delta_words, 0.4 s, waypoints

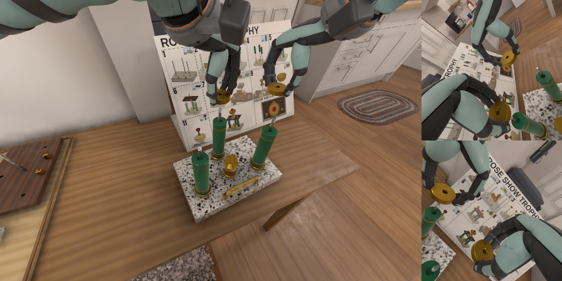R 129 148 283, -1 100 2, -45 -3 89, 28, tips 12 14 105, 20 55 106, 5 54 106. L 21 148 255, 2 100 1, -55 2 -84, 30, tips 12 -12 105, 20 -55 106, 5 -55 105. Base. Head 0 21. Camera 368, 0 74 67, 100 0 0

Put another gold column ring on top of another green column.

R left 1 tipaway 0 close 14t502517497i499490497m499494497 L right 2 down 14 tipaway 0 close 15t501488499i499505498m500506498 B500500499
